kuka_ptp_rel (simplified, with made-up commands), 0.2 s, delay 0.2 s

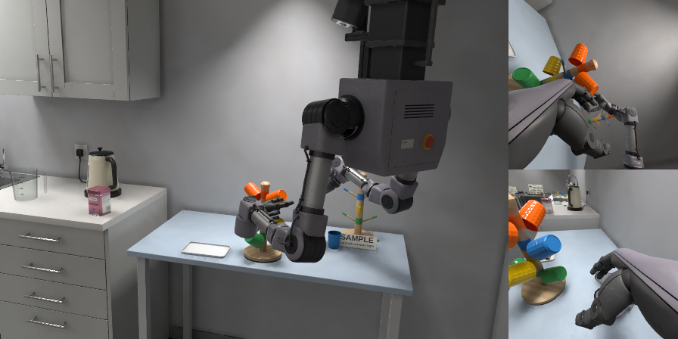R joints 15 5 93 35 -74 2, 555 -182 989, -10 49 -86, 99 16 -2, 74, tips 15 2 124, 25 91 126, 5 91 126, -11 40 66, -27 38 59. L joints -11 13 109 101 -61 26, 392 76 1086, -19 -96 21, -95 23 23, 71, tips 15 -4 125, 24 -90 126, 5 -89 126, -11 -40 66, -27 -38 59. Torso joints 616. Base. Camera -879 1054 1568, 81 -54 -22, -54 -84 3

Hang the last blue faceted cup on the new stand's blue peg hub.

R: PTP_REL {A1 -4.18, A2 0.69, A3 1.16, A4 -5.55, A5 3.82, A6 -5.82}
R: GRIP(74.7)
L: PTP_REL {A1 -0.60, A2 -1.56, A3 -3.07, A4 -0.32, A5 -1.35, A6 1.08}
L: GRIP(71.0)
